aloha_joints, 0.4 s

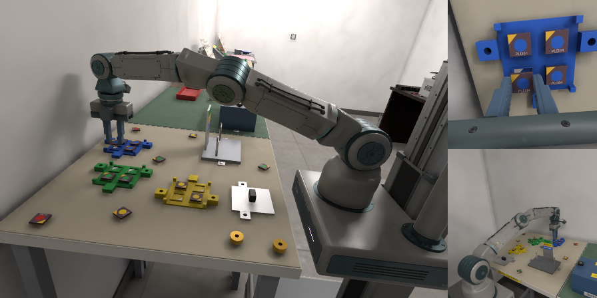R joints -2 66 -33 36 30 83 75, 763 -86 37, 0 0 -100, -100 1 0, 27. Torso joints 456. Camera 402 645 393, 2 -90 -43, -99 -7 10
[-0.041, 1.157, -0.571, 0.623, 0.519, 1.450, 1.302, 0.25, 0.456]

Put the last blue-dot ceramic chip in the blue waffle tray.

[-0.061, 1.148, -0.572, 0.693, 0.515, 1.389, 1.289, 0.38, 0.457]
